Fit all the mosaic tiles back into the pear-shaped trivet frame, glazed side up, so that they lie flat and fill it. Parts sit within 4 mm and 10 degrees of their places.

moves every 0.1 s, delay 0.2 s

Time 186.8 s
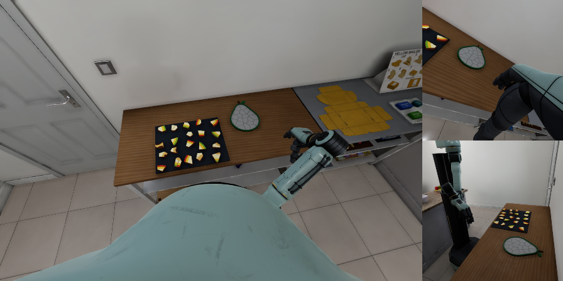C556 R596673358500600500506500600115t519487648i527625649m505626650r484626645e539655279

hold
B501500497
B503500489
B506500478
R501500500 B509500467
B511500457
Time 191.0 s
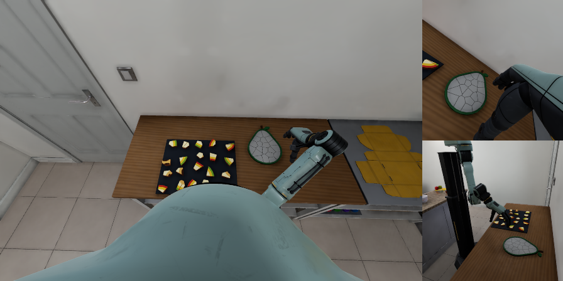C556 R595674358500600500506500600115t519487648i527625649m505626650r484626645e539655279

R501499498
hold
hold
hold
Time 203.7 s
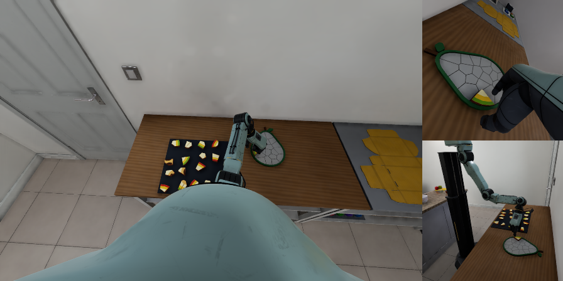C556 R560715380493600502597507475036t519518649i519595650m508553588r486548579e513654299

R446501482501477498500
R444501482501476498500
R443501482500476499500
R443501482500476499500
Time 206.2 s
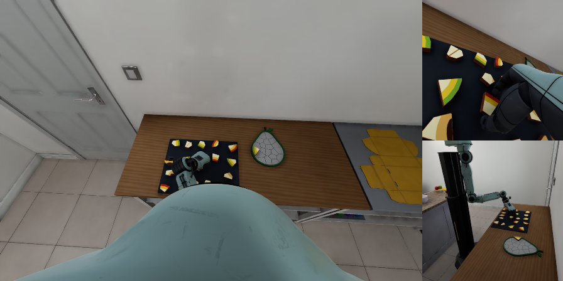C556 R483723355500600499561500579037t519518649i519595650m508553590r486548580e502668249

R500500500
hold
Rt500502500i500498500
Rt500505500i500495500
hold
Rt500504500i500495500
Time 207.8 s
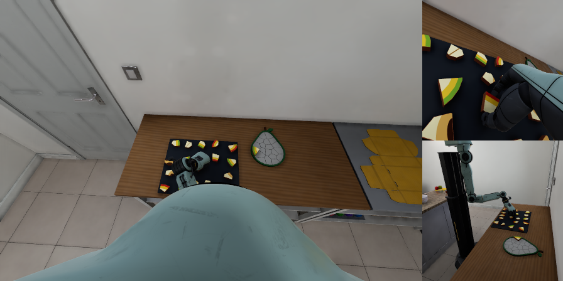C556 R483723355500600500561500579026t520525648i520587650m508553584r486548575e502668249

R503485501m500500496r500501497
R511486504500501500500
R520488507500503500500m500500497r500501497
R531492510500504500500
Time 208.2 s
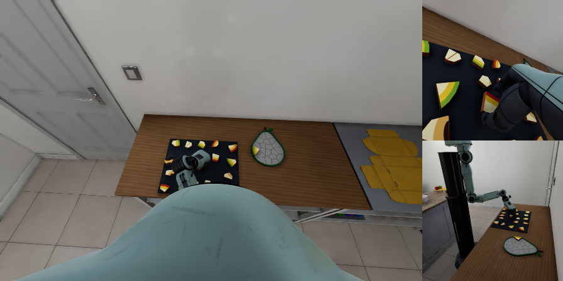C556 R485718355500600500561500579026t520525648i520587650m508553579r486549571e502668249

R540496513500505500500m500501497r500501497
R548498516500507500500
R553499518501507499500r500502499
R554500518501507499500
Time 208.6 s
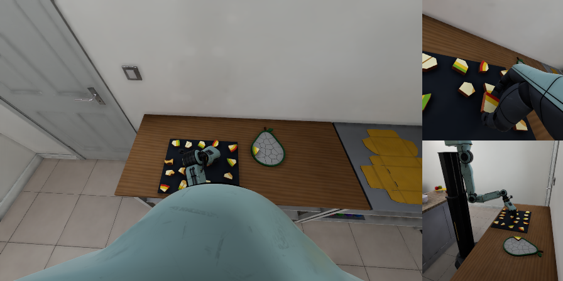C556 R502715361499600499567501574026t520525648i520587650m508554576r486550568e501668252

R555500518500507499500
R555500518500508499500
R555500518501508499500
R555500518501507499500
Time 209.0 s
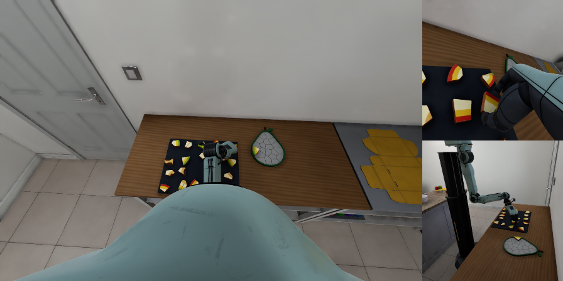C556 R526715369499600499575501566026t520525648i520587650m508554576r486552568e502667261

R555499518500507499500
R555499518500507499500
R554499519501507499500
R554500519500508499500
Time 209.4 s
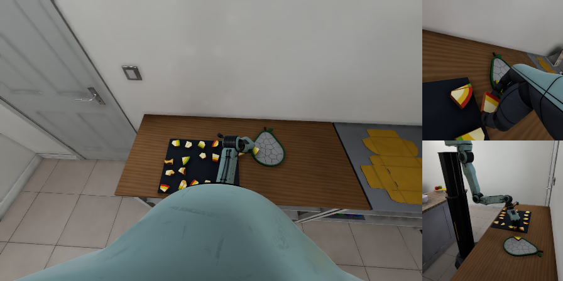C556 R550715377499600500581501558026t520525648i520587650m508554576r486552568e508664273

R555499519500508498500
R555499518501507498500
R554500518501507499500
R553500518500507499500
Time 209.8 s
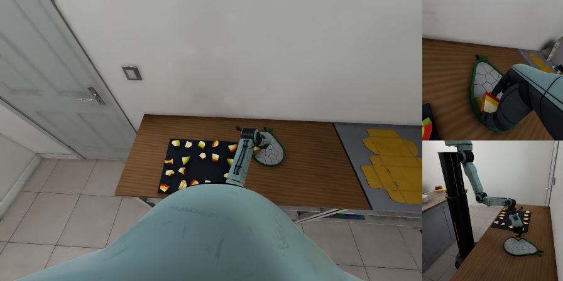C556 R574715385500600500587501549026t520525648i520587650m508554576r486552568e518659287

R552500518500507499500
R544503516501506499500
R535505513501505499500
R524507508
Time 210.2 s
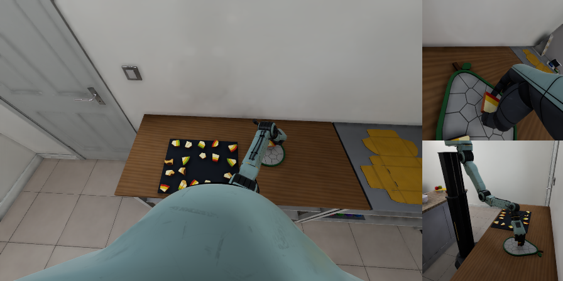C556 R596716393499600500592501540026t520525648i520587650m508554576r486552568e530648301

R514507506500502499500
R506506503
hold
hold
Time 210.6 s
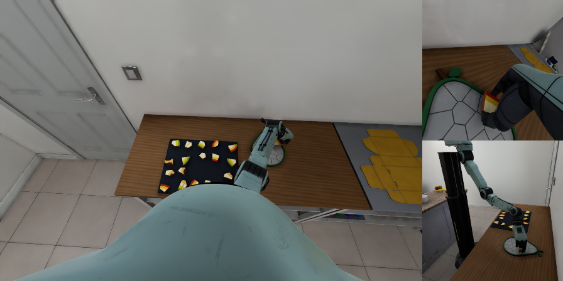C556 R604719395500600499593501536026t520525648i520587650m508554576r486552568e536641308

hold
R500501500
R500503500501499500500
R500505500501499499500
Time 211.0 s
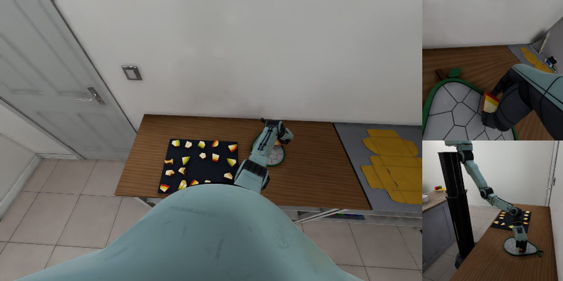C556 R604720395500600500593500536026t520525648i520587650m508554576r486552568e536641308

R499507499501500498500
R499507500501500497500
R499506500501500496500
R500503500501500496500
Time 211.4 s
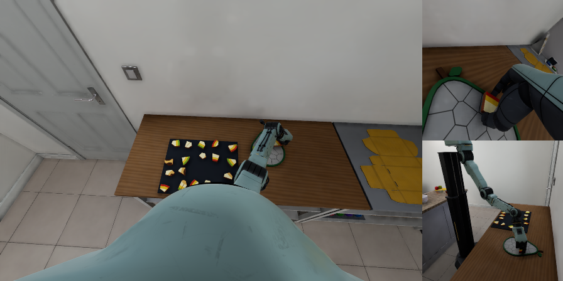C556 R604722395503600501593497537026t520525648i520587650m508554576r486552568e535642307

R501501499501500497500
R501500500501500499500
hold
hold
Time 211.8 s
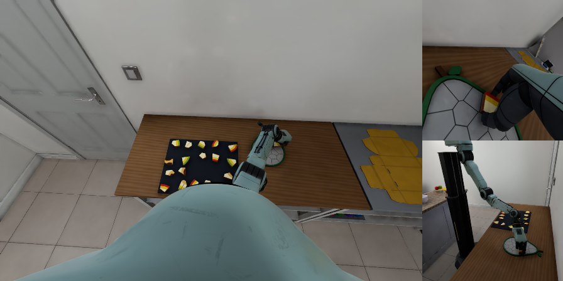C556 R604723395507600503593493537026t520525648i520587650m508554576r486552568e534643307

hold
Rt500506499i501494499
Rt499500500i500499500
Rt500499500i500501500
hold
Rt500499500i500501500
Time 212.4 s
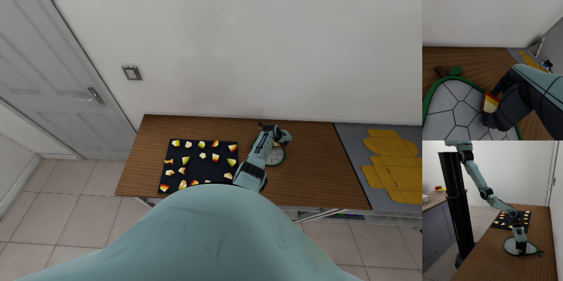C556 R604723395507600503593493537028t519523648i520587650m508554576r486552568e534643307

R499499500i500501500
R499496500t500496500i500504500
R499493500
R499489500m500499505r500498504
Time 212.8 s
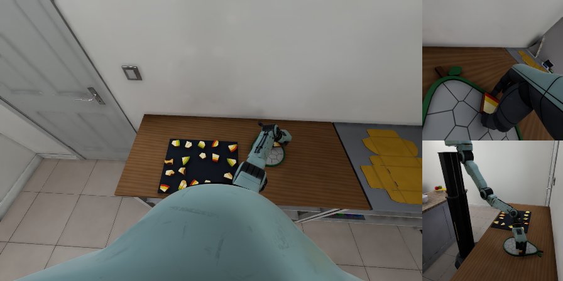C556 R604723395507600503593493537030t519522648i519589650m508554576r486552568e534643306

R497486498500499500500t500499500m500499507r500497507
R490486495499494500500i500501500m500500507r500497508
R482489490499489500500m500500507r500499506
R473493485499484500500m500500507r500499505
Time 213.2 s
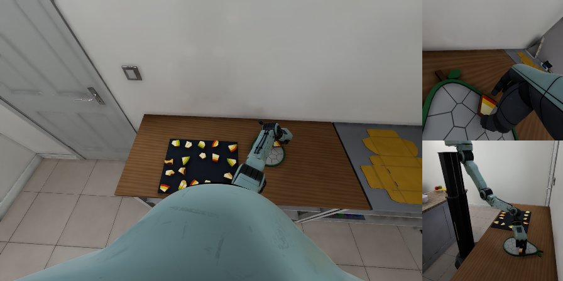C556 R603718395507600503592493538035t519519648i519592650m508553581r486549573e531647302

R466498482499480500500
R458501479498476501500r500500502
R451501476498472501500
R448501474498470501500m500500501
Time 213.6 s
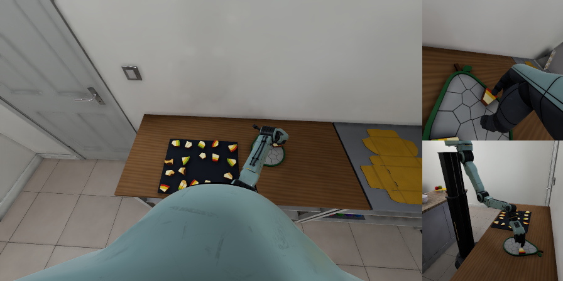C556 R588715387506600502576494565035t519519648i519593650m508553589r486548579e523658287

R447501473498469501500
R447501473498469501500
R447501473498469501500
R447501473498469502500
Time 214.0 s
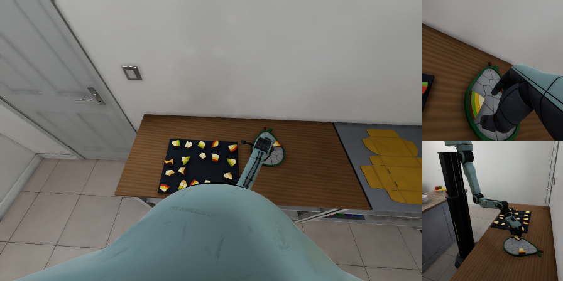C556 R565715375506600502539496592035t519519648i519593650m508553590r486549580e513665269

R448501474498469502500
R447501474498469502500
R447501473498469502500
R447501473498469502500
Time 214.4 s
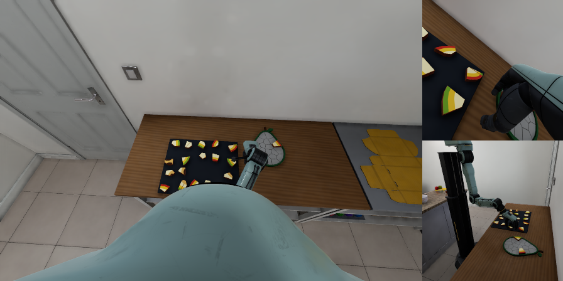C556 R545715365505600502499498600035t519519648i519593650m508553590r486549580e506667257

R447501473498469502500
R447501474498469502500
R448501473498469502500
R448501474498469502500
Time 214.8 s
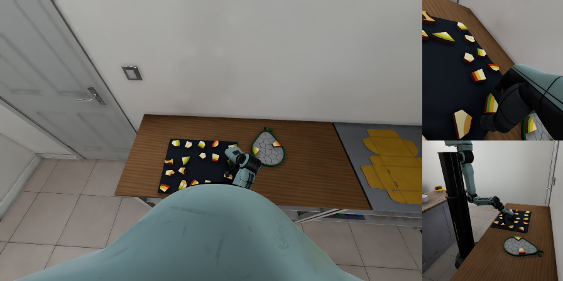C556 R522715353503600502454500589035t519519648i519593650m508553590r486549580e502668249

R447501473498469502500
R447501473499469502500
R447502473498469502500
R453504477498473502500
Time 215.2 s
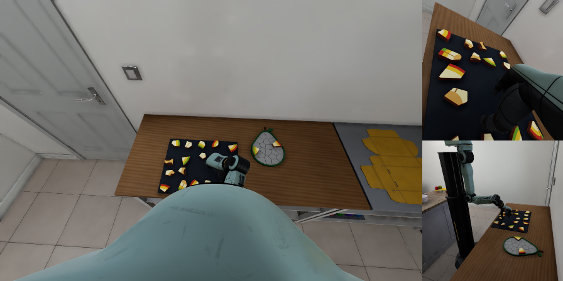C556 R499715341502600501419501559035t519519648i519593650m508553590r486549580e500668244

R463505482499478502500
R474506487499485502500
R484507491499491501500
R492506495499495501500
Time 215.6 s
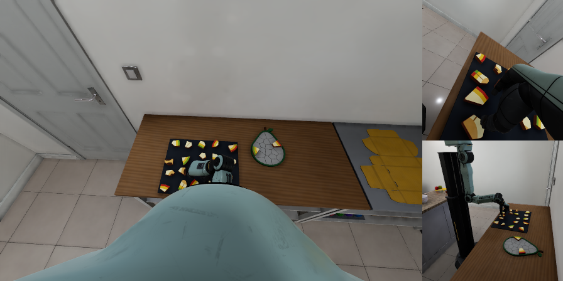C556 R480716331501600501403501525035t519519648i519593650m508553590r486549580e501667243

hold
hold
R500500501
hold
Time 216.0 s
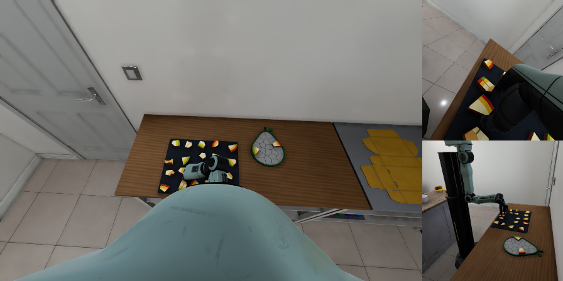C556 R477718330500600500402500518035t519519648i519593650m508553590r486549580e501667244

hold
R500500501
hold
hold
R500504500i500499500
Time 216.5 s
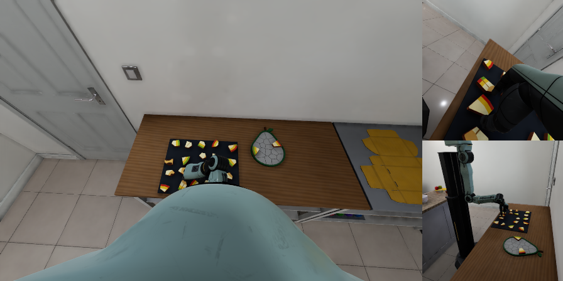C556 R477718330500600500402500519035t519519648i519593650m508553590r486549580e501668244

R500508499t500501500
R500510499500501500500t500505500i500495500m500500499r500500499
R500509500t500501500i500499500m499500500r500500501
R500508500t500502500i500498500r500500501
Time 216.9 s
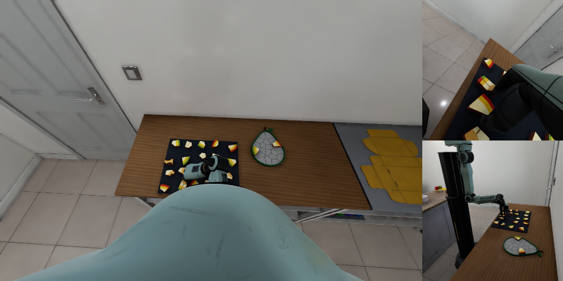C556 R477721330500600500402500519033t519520648i520592650m508553590r486549579e501667244

R500505500t500500501i500501500
R500503500t500500501
Rt500499500m501500500
Rt500500499
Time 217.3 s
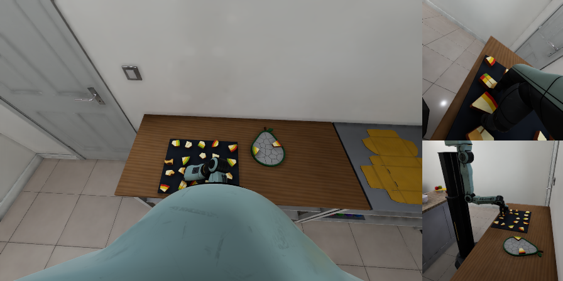C556 R477724330500600500402500519031t519521649i520591650m507553590r486549580e501667243

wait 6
Rt500503500i500497500
Rt500504500i500495500
hold
Rt500504500i500495500
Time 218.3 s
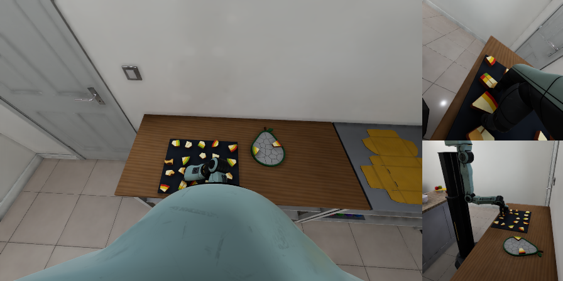C556 R477724330500600500402500519028t520523648i520589650m508553590r486549580e501667243

Ri500495500
Rt500503500i500495500
Rt500499500i500499500
Rt500504500i500496499m500500499r500500499
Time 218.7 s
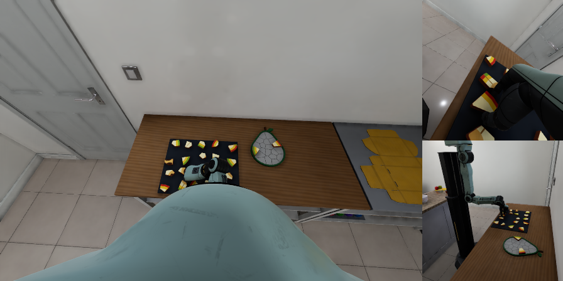C556 R477724330500600500402500519024t520526648i520584650m508553589r486549580e501667243

Rt500509499i501491498m500500496r500500496
Rt501513498i502488498
R500498499i502489498m500500496r500500496
R500495499t501513497i502487497m500500496r500500497
R501491500m500500496r500500497
R501486501m500500496r500500497
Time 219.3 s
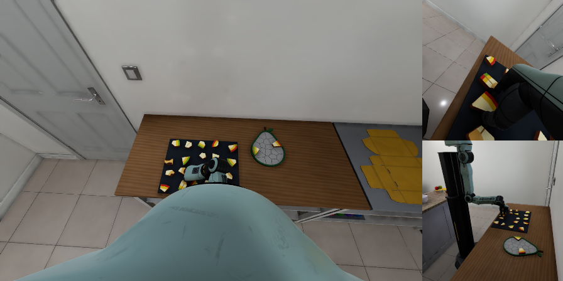C556 R477723329500600500402500519021t520528649i520582650m508553585r486549576e501667243

R506485503500503500500m500500496r500501497
R515486506500508500500
R526490510500514500500m500500497r500501497
R536494514500520500500
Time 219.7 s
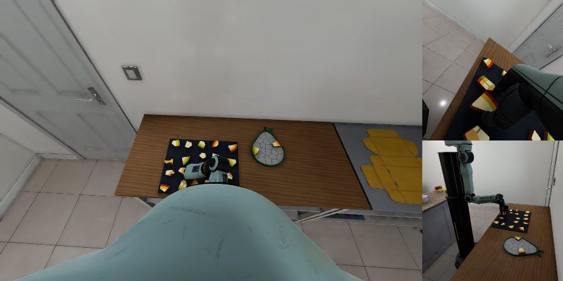C556 R479718331500600500403500523021t520528648i520582650m509553579r486549572e501667243

R544498517500524500500m500501498r500501497
R550500520500528499500
R554500521499530499500
R555500522500530499500
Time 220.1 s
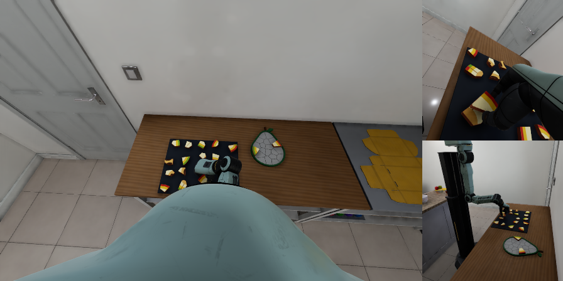C556 R499715338499600500418499557021t520528648i520582650m509554577r486551568e500667244

R555500522500530499500
R555500521500530499500
R555500522500530498500
R555500522500530498500
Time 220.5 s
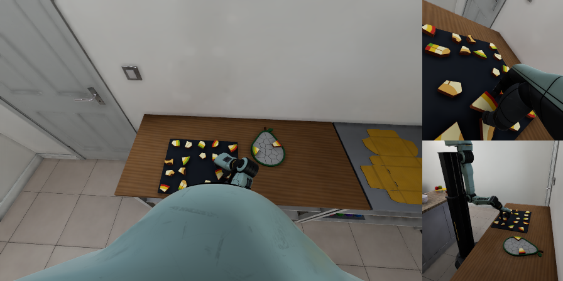C556 R520715347498600499446500584021t520528648i520582650m509554576r486551568e502668249

R555500522500530498500
R555500522500530499500
R555499522501530499500
R555499522501531498500
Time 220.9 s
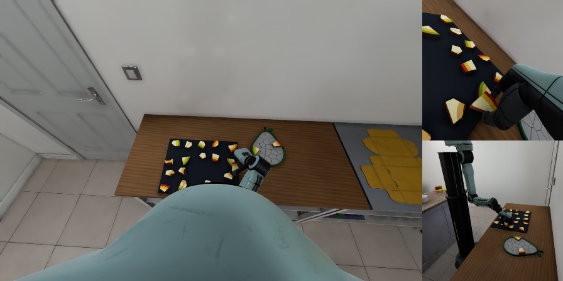C556 R544715356499600499489501599021t520528648i520582650m509554576r486551568e507667257

R554500522500531498500
R554500522500530498500
R555499522500530498500
R555499523500530499500
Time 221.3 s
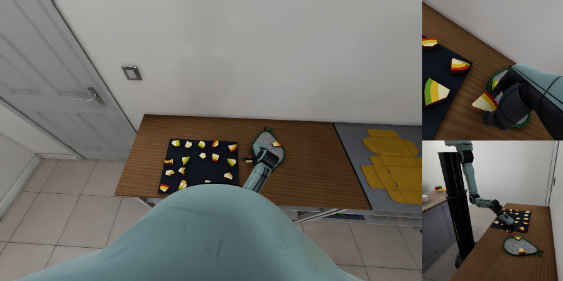C556 R570716367499600499539501592021t520528648i520582650m509554576r486551568e515665267

R555500523500530499500
R555500523500531498500
R550501520500528498500
R540503517500522498500
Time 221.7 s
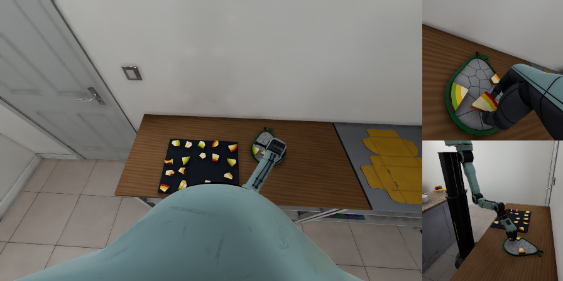C556 R592716375498600499572502569021t520528648i520582650m509554576r486551568e526658283

R529506513500516498500
R518508508500511498500
R509507504501506499500
R502503502
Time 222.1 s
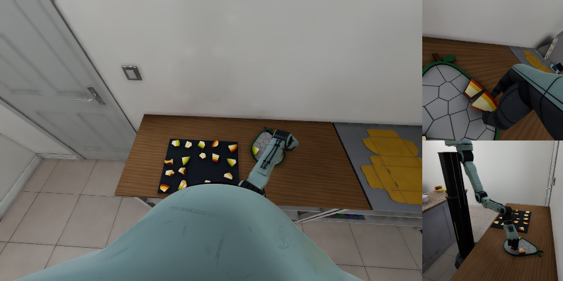C556 R608718382499600500589501545021t520528648i520582650m509554576r486551568e534650295

R500500501500500499500
hold
R500500500
R500501499500501500500
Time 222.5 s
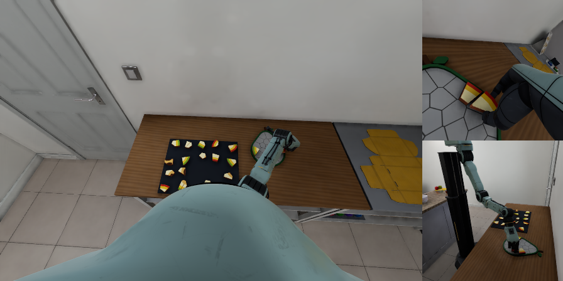C556 R609719383500600500591500542021t520528648i520582650m509554576r486551568e535650296

R501503499500503500500t502513498m500500499r500501499
R500505500501503499500
R498506502501502498500
R497507502501500497500
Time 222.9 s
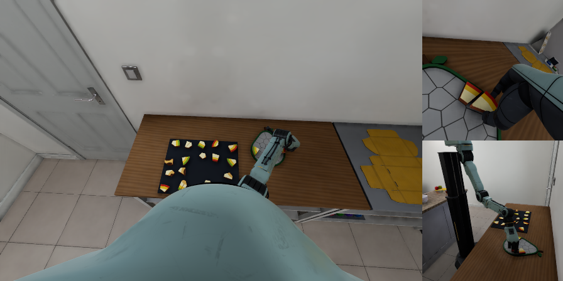C556 R610720382500600500592500539021t520528648i520582650m509554576r486551567e535649296

R498506501502500496500
R499504500502500496500
R500501500502500497500
R501500500501501498500
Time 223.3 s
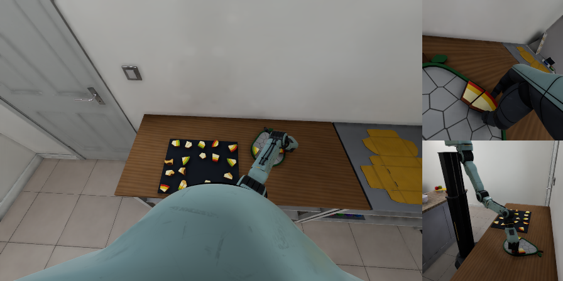C556 R609723383505600503592494538021t520528649i520582650m509554576r486552567e533651295

hold
hold
hold
R500499500500499500500t501507499i501494499
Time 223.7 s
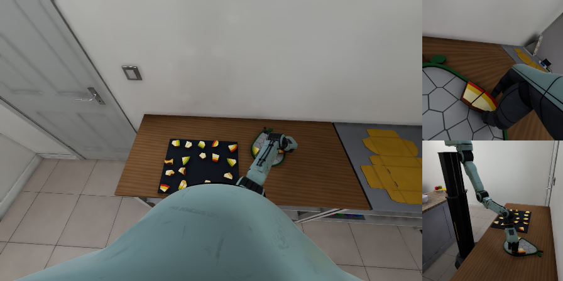C556 R609723383507600504592492537021t520528649i520582650m509554576r486552567e532651295

R500499500500498500500t500501500i500499500
Rt500499500i500501500
hold
Rt500499500i500501500
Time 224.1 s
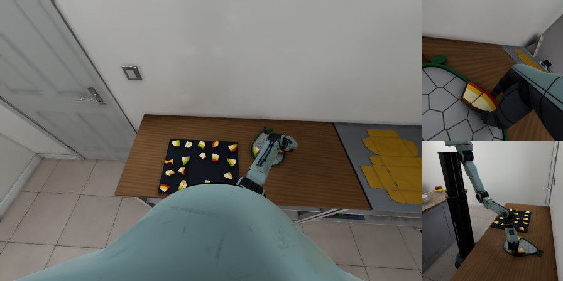C556 R609723383507600504592492539023t520526649i520583650m509554576r486552567e532651295

R500499500t500499500
R500497500t500495500i500505500m500500501r500500501
R499493499t500493500i500509500m500499506r500498506
R498489499i500509500m500498509r500497508
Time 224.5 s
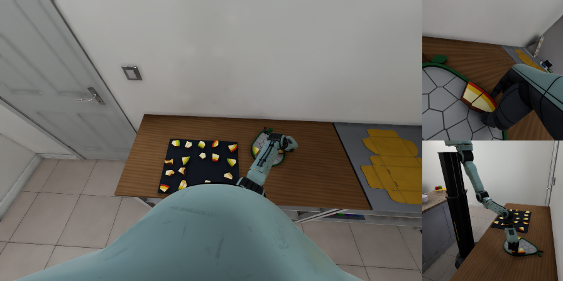C556 R609723383507600504592492539025t520525649i520584650m509554576r486552567e532651295

R497486499m500498509r500497508
R489486495500502500500m499500507r500499506
R480488490500505500500m499501505r500500504
R469494485500507501500r500500503
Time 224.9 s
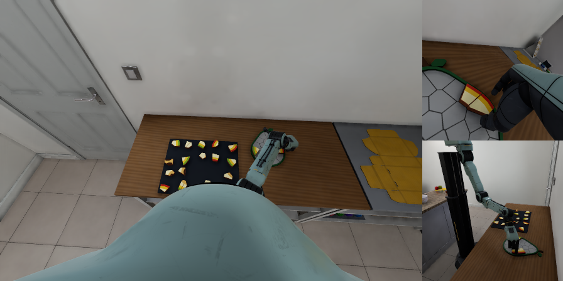C556 R608718383507600504592492539035t520519649i520594650m508551585r486548576e530653292

R459498480500509502500
R451500476499510502500
R446501474499511502500
R445501473499512502500
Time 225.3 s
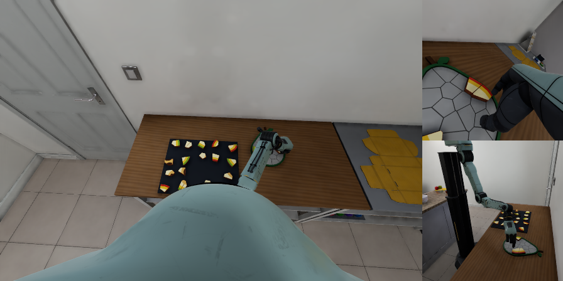C556 R593715375506600504596493528036t520518649i520594650m508553589r486548579e519660283

R445501473499512502500
R444501473499512502500
R444501473499513503500
R445501473499512503500
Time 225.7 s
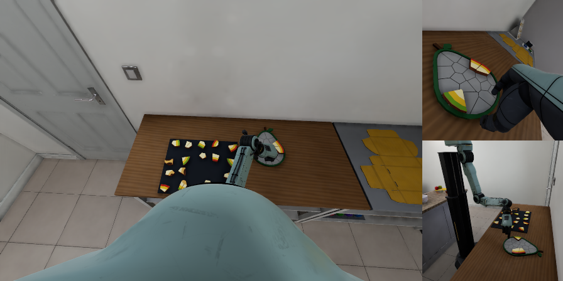C556 R569715363505600503599495511036t520518649i520594650m508553589r486548579e509665271

R445501473499512502500
R444502473498512502500
R446502474498512503500
R454503478499510503500
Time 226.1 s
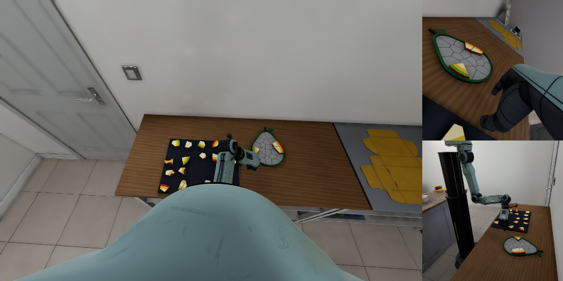C556 R545715351503600502600497492036t520518649i520594650m508553589r486548579e503667262

R464505482499508502500
R476507488499505502500
R485508493498503502500
R493505497499502501500
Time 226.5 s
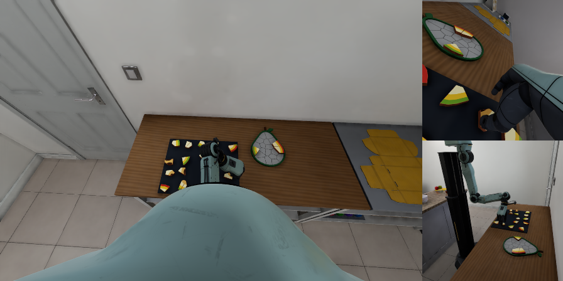C556 R527717342501600501598499478036t520518649i520594650m508553589r486548579e501667258

hold
hold
hold
R500504500
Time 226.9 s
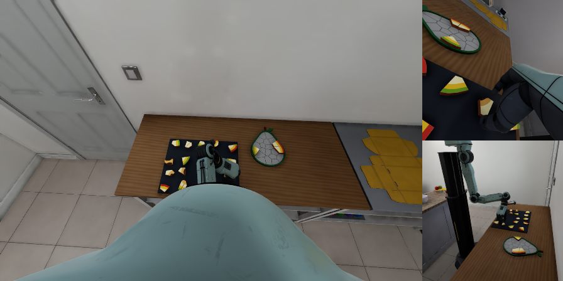C556 R524718341500600500597500476036t520518649i520594650m508553589r486548579e501667258

R500508500
R500510500
R500509500
R500507500
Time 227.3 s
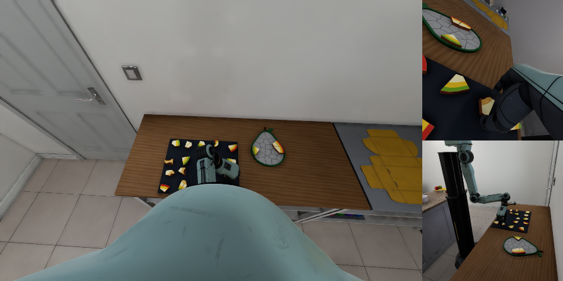C556 R524721341500600500597500476036t520518649i520594650m508553589r486548579e501667258

R500505500
R500503500
hold
hold
